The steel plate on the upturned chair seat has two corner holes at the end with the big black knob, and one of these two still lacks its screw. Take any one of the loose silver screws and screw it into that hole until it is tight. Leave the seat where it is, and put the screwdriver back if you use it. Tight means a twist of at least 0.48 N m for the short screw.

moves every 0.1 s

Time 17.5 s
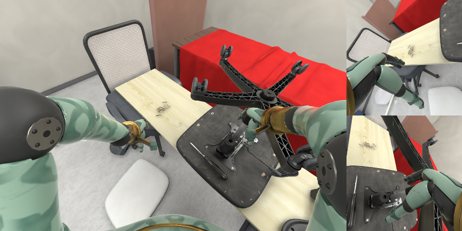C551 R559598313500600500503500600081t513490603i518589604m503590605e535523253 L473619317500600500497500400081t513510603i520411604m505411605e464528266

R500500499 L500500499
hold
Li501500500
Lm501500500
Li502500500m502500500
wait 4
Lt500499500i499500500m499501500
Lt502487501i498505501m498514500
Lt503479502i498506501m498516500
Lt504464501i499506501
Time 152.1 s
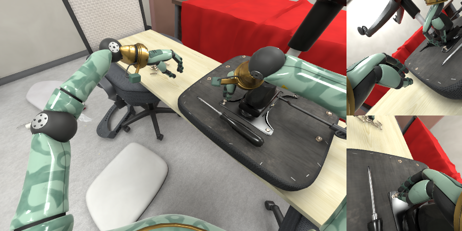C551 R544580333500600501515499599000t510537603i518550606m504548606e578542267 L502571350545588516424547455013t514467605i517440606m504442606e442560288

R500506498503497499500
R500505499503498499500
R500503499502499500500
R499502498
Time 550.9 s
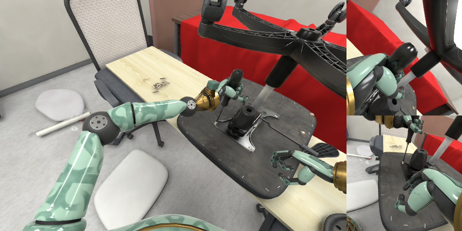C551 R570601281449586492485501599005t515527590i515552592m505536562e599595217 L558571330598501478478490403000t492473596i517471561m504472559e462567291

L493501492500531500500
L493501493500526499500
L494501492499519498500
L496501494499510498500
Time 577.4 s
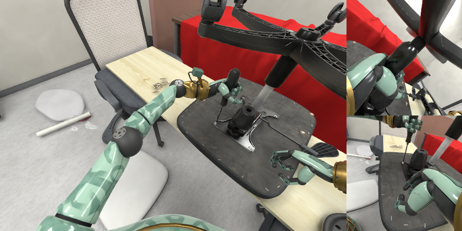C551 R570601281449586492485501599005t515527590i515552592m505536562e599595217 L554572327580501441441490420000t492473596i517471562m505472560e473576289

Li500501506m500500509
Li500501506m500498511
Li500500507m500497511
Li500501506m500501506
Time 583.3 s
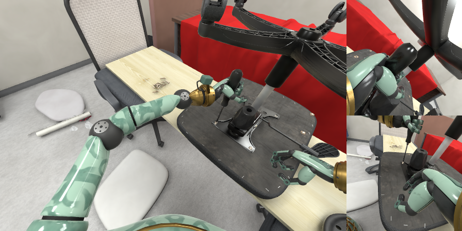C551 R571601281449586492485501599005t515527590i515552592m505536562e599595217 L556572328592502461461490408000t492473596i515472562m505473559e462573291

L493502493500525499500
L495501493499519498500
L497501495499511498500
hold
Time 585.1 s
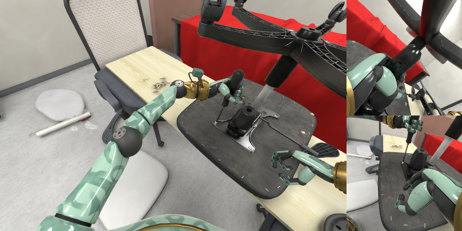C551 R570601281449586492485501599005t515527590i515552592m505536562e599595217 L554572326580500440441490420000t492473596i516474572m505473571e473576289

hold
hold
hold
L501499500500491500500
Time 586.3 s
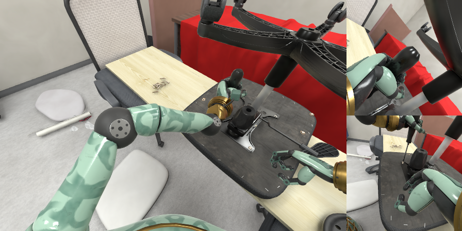C551 R570601281449586492485501599005t515527590i515552592m505536562e599595217 L556571339591499541541491409000t492473596i516474572m505473571e476553283

L497500505499474501500e527519494
L496501502499485501500
hold
L499500499500499499500
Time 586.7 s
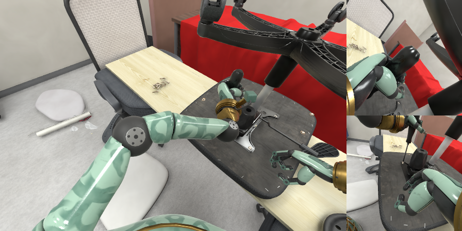C551 R570601281449586492485501599005t515527590i515552592m505536562e599595217 L554572340582500557557491418000t492473596i516474572m505473571e482557282

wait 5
L499500499
hold
hold
L499499499i500499494m500499494
Lm500501491
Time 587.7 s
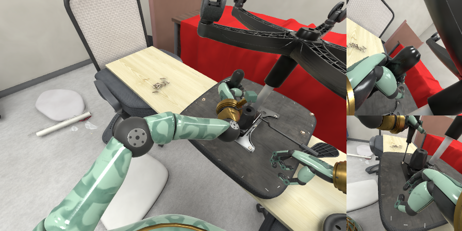C551 R570601281449586492485501599005t515527590i515552592m505536562e599595217 L555572341582500557557490419000t492473596i516474571m505472570e483558281

Li500499494m500501491
Li499499493m500501489
Li499500492m500500489
Li499500492m500499490
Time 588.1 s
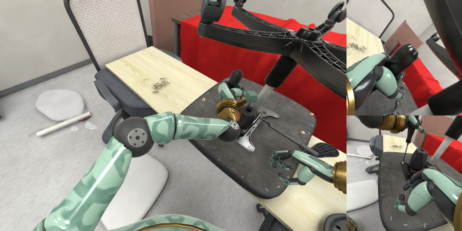C551 R570601281449586492485501599005t515527590i515552592m505536562e599595217 L555572341582500557557490418000t492473596i516473565m505474561e483558281

Li499499492
hold
Li500498494
hold
hold
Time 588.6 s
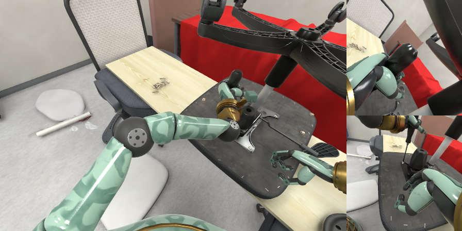C551 R570601281449586492485501599005t515527590i515552592m505536562e599595217 L555572341582500557557490418000t492473596i515473562m505474558e483558281

L499500497500507500500
L501500495500515500500
L501501493500523499500
L501501490500529499500
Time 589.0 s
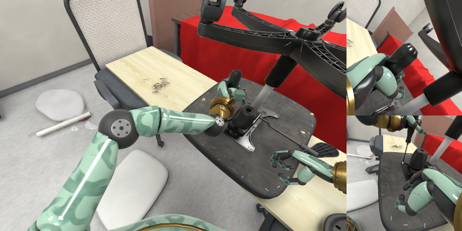C551 R570601281449586492485501599005t515527590i515552592m505536562e599595217 L556572338594500534534491406000t492473596i516473562m505474558e476556285

L501501488500532500500
L501501488500533500500
L499501488499534500500
L497501488499534500500
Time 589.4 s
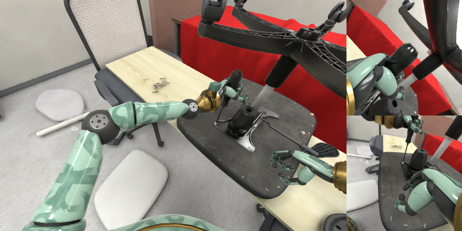C551 R570601281449586492485501599005t515527590i515552592m505536562e599595217 L557572331599501484484490402000t492473596i515473562m505474558e463563290

L495501489500533500500
L493501491500531499500
L493501493500525499500
L495501493500519499500
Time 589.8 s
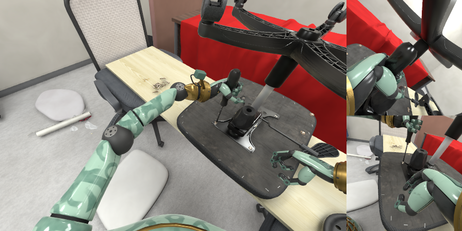C551 R570601281449586492485501599005t515527590i515552592m505536562e599595217 L555572327584502446446490416000t492473596i516473561m505474558e467577291

L497501494499511499500
hold
hold
hold
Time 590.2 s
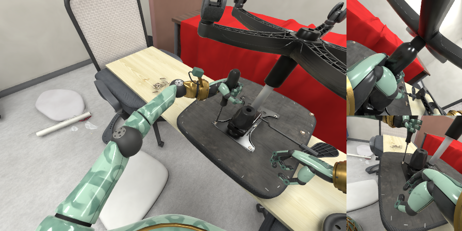C551 R570601281449586492485501599005t515527590i515552592m505536562e599595217 L554572326580501440441490420000t492473596i516473561m505474558e473576289

Li500502505m500502507
Li500502506m500499511
Li500501506m500496513
Li500500507m500495513
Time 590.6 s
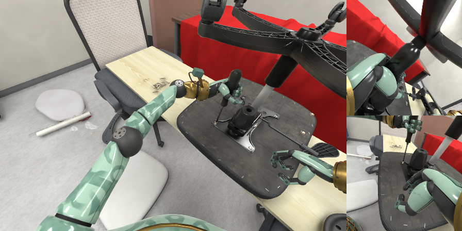C551 R570601281449586492485501599005t515527590i515552592m505536562e599595217 L554572326580501440441490420000t492473596i516475568m505473569e473576289

Li500500507m500501507
Li500500505m500502502
Li500500501m500501497
Li500499499
Li501499498m500499498
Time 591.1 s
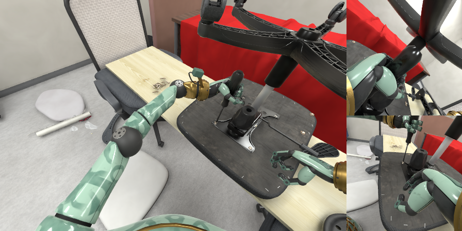C551 R570601281449586492485501599005t515527590i515552592m505536562e599595217 L554572326580500440441490420000t492473596i516475573m505473572e473576289

Lm500499499
hold
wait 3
L498500497
L497500496
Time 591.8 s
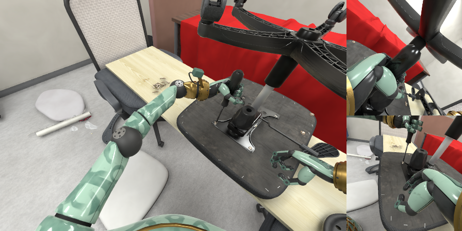C551 R570601281449586492485501599005t515527590i515552592m505536562e599595217 L554572326580500440441490420000t492473596i517474571m505472571e473576289

hold
hold
hold
L501499500500491500500
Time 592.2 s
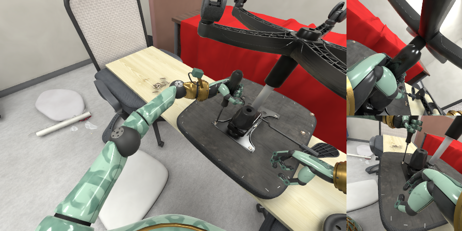C551 R570601281449586492485501599005t515527590i515552592m505536562e599595217 L554572326580500440441490420000t492473596i517474571m505472571e471577289

L502499503500481500500
L502498505501473500500
L504497506500467499500
L504497507500463498500e510445491
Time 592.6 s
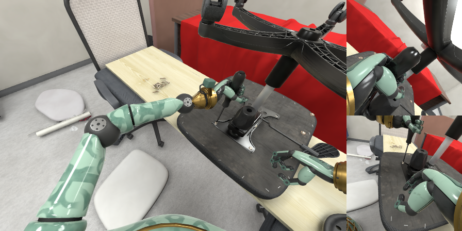C551 R570601281449586492485501599005t515527590i515552592m505536562e600595217 L557571330598499481481490402000t492473596i517474571m505472571e461569291

L500499512500460499500
L496501515500458501500
L495500514501458501500e547486478
L496500510501465501500e539507486
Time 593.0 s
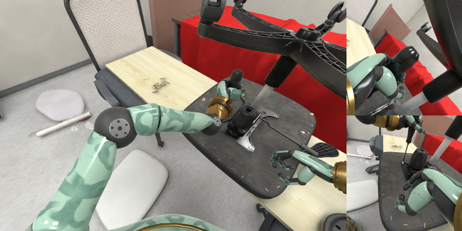C551 R570601281449586492485501599005t515527590i515552592m505536562e599595217 L556571338594499535535491407000t492473596i517474571m505472571e475553283

L496501506500474500500e528518493
L497501502499485500500e517514496
L498501499499494500500
hold
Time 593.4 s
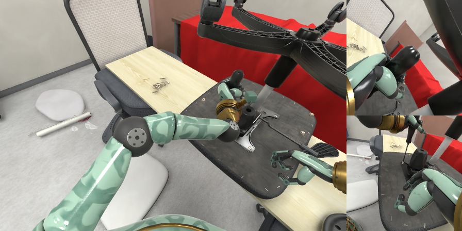C551 R570601281449586492485501599005t515527590i515552592m505536562e599595217 L554572340582500558557490419000t492473596i517474571m505472571e482557281

L499500499
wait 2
Li500499494m500500491
Lm500501490
Li499499494m500501490
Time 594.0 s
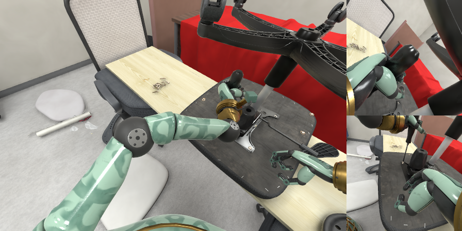C551 R570601281449586492485501599005t515527590i515552592m505536562e599595217 L555572340582500558557490419000t492473596i517473567m505473566e483557281

Li499499493m500501489
Li499499492m499500488
Li499500492
Li499500492m499498492
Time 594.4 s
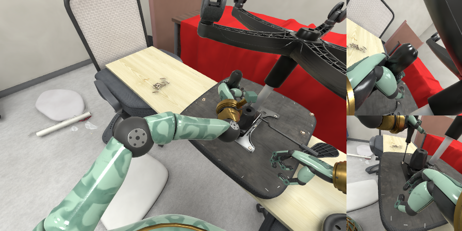C551 R570601281449586492485501599005t515527590i515552592m505536562e599595217 L555572340582500558557490419000t492473596i515473563m504475558e483557281

Li500499492m500498494
hold
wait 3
L499499500
hold
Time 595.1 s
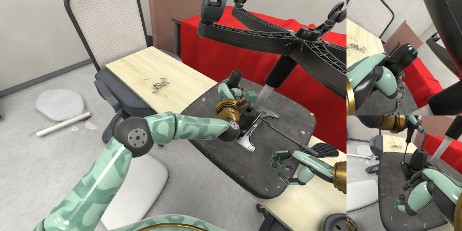C551 R570601281449586492485501599005t515527590i515552592m505536562e599595217 L555572341582501558557491419000t492473596i516473563m504475558e483557281

hold
hold
L500500497500507499500
L501500495500515499500
L501500492500523500500
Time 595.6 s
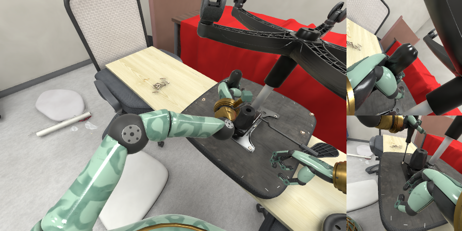C551 R570601281449586492485501599005t515527590i515552592m505536562e599595217 L555572340588500548548490413000t492473596i516473563m504475558e479556283

L502501490500530500500
L501501488500532499500
L500501487499533499500
L500501488499534499500
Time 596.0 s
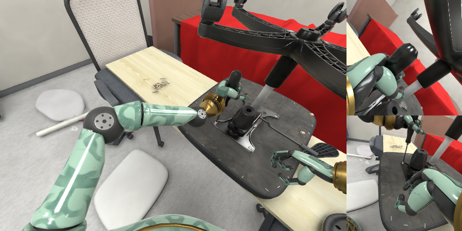C551 R570601281449586492485501599005t515527590i515552592m505536562e599595217 L557572334600500503503490401000t492473596i516473562m504475558e466559289

L498501488500533500500
L495501490500532500500
L494501492500531499500
L493501493499526499500
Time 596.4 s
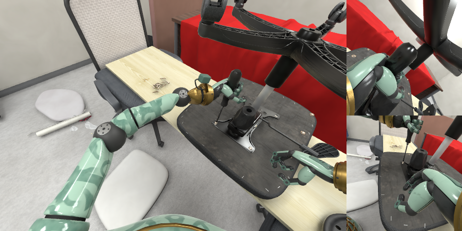C551 R571601281449586492485501599005t515527590i515552592m505536562e599595217 L556572328590502456456490411000t492473596i516473562m504475558e464577291

L494501492499519498500
L497501494499510498500
hold
L499501498
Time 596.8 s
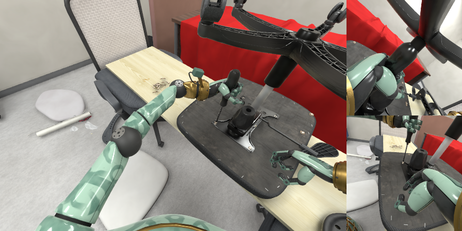C551 R570601281449586492485501599005t515527590i515552592m505536562e599595217 L554572326581501441441490420000t492473596i516473562m504475558e472577290

hold
hold
Li500502505m500502508
Li500501506m500499511
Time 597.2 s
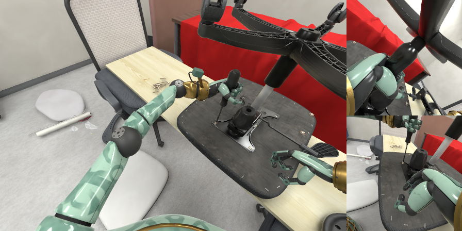C551 R570601281449586492485501599005t515527590i515552592m505536562e599595217 L554572326581501441441490420000t492473596i516474565m504476561e472577290

Li500501507m500496514
Li500500507m500496513
L499499497500500499500m500501506
Li500501504
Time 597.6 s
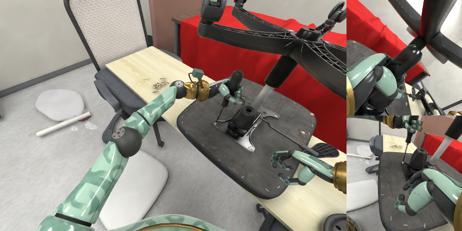C551 R570601281449586492485501599005t515527590i515552592m505536562e599595217 L554572326581500441441490420000t492473596i516475572m504473574e472577289

L498499497i501500500m500502497
Li500500499m500499497
Li500499498
hold
Lm500499500
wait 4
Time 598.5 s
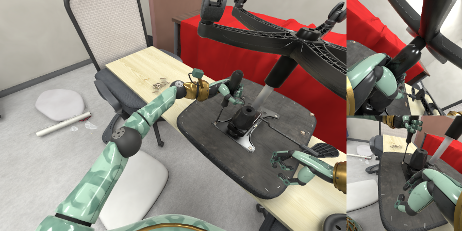C551 R570601281449586492485501599005t515527590i515552592m505536562e599595217 L554572326581500441441490420000t492473596i516474572m504473571e472577289

L498499496
hold
hold
hold
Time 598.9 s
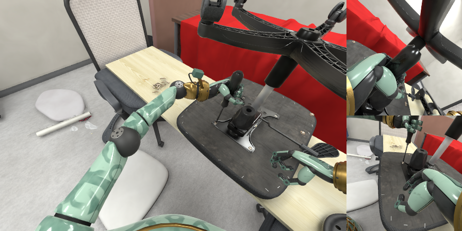C551 R570601281449586492485501599005t515527590i515552592m505536562e599595217 L554572326581500441441490420000t492473596i516474572m504473571e471577289

L500500501500491500500
L502499504500482500500
L502498505500473500500
L504497506500467500500
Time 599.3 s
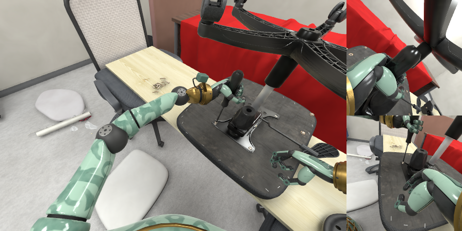C551 R570601281449586492485501599005t515527590i515552592m505536562e599595217 L556572328590501457457489410000t492473596i516474572m504473571e462575291

L503498507500463499500e509443491
L500499511501460499500e531449482
L496501515501457500500
L495500515501458500500m501499500e545490480
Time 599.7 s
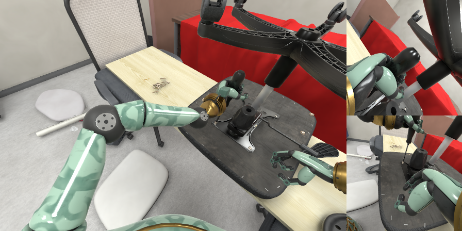C551 R570601281449586492485501599005t515527590i515552592m505536562e599595217 L557571336598499520520490403000t492473596i516474572m504473571e471554285

L495501510500465501500e536509488
L496502505499474501500e527518493
L497501502499485500500e517515496
hold
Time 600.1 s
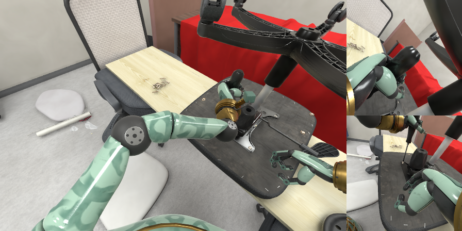C551 R570601281449586492485501599005t515527590i515552592m505536562e599595217 L554572340582500557557491418000t492473596i516474572m505472571e482558282

hold
hold
hold
L499500499
L500500500
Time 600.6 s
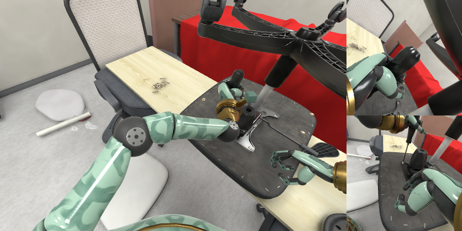C551 R570601281449586492485501599005t515527590i515552592m505536562e599595217 L555572340582500557557490418000t492473596i516474572m505472571e482558282

hold
hold
hold
Li500499494m499501491
Lm499501490
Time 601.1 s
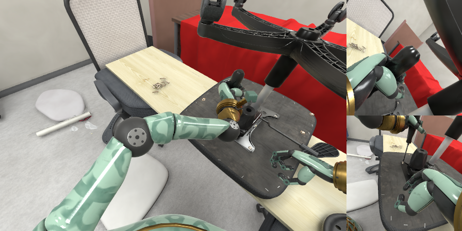C551 R570601281449586492485501599005t515527590i515552592m505536562e599595217 L555572341582500557557490418000t492473596i516474569m505472568e482558282

Li500499494m499501490
Li500499494m500501489
Li500499493m500501487
Lm500501487
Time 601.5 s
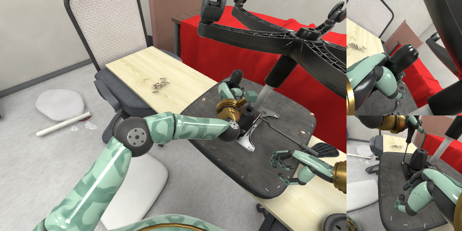C551 R570601281449586492485501599005t515527590i515552592m505536562e599595217 L555572341582500557557491418000t492473596i516473565m504475561e482558282

Li501499493m500500489
Li501499493
Lm501498494
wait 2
L500500497500506499500
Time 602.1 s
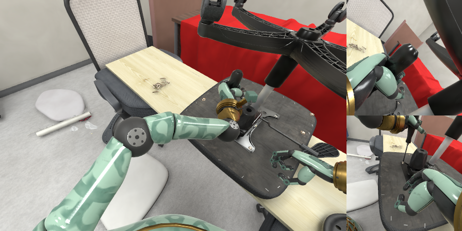C551 R570601281449586492485501599005t515527590i515552592m505536562e599595217 L555572341582501557557491418000t492474596i517472564m505476558e482558282

L501500495500514499500
L502500492500523499500
L502501490500530499500
L501501489499533499500
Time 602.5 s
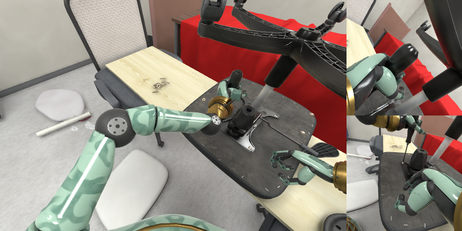C551 R570601281449586492485501599005t515527590i515552592m505536562e599595217 L556572338594501534534491406000t492474596i517472564m505476558e472557286

L501501487499533499500
L500500487500533499500
L498500488500533499500
L496501490499532499500
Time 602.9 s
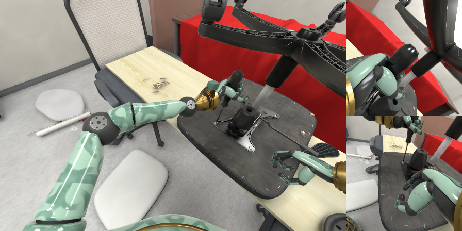C551 R571601281449586492485501599005t515527590i515552592m505536562e599595217 L558572331599501484484491402000t492474597i517472564m505476558e461568291

L494501491499531500500
L494501491500526499500
L495501491499519498500
L497501493499511498500
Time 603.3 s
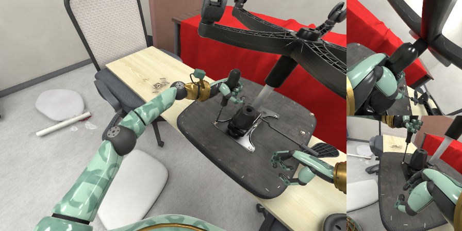C551 R570601281449586492485501599005t515527590i515552592m505536562e599595217 L555572327583501444444490418000t492474597i517472564m505476558e470577290

hold
hold
hold
Li500501505m500501507
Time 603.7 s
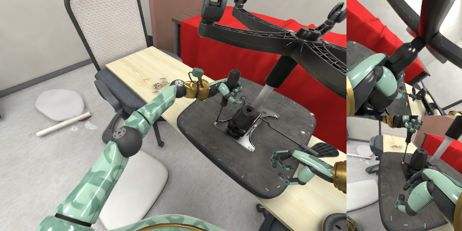C551 R570601281449586492485501599005t515527590i515552592m505536562e600595217 L554572326581501441441490420000t492474597i517472564m505476558e473576289

Li500501506m500499511
L500501497499500499500i500501506m500496514
Li500501506m500494514
Li500501505m500500508
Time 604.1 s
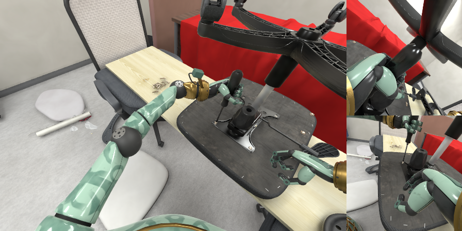C551 R570601281449586492485501599005t515527590i515552592m505536562e599595217 L554573326581501441441490420000t492473596i517474571m505474572e472577289

Li500501503m500504503
Li500500499m500503498
Lm500500496
Li499500498m500498496
Lm500498497
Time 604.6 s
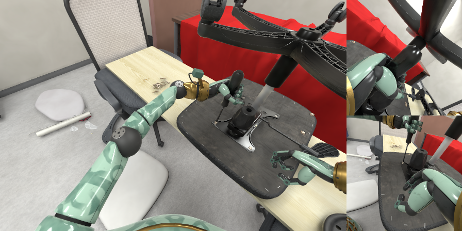C551 R570601281449586492485501599005t515527590i515552592m505536562e599595217 L554572326581500441441490420000t492473596i517474572m505475572e472577289

Lm500498499
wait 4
L497499497m500499500
hold
hold
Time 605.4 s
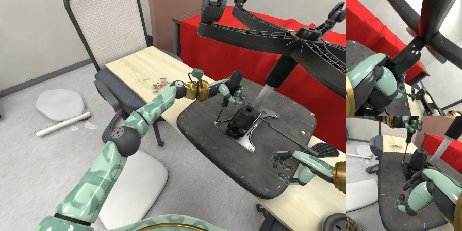C551 R570601281449586492485501599005t515527590i515552592m505536562e599595217 L554572326580500441441490420000t492473596i516474572m505472571e471577289

L498500497
hold
L499500499500495500500
L501499502500487500500
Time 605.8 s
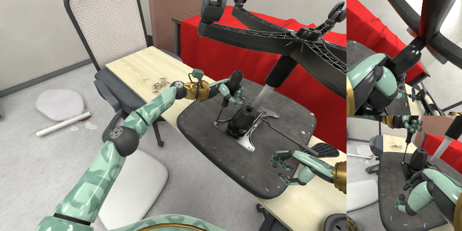C551 R570601281449586492485501599005t515527590i515552592m505536562e599595217 L554572326581500442442490419000t492473596i516474572m505472571e469577290

L502499504500478500500
L504498506500470500500
L504497507500465499500
L502498509500461499500e520445487
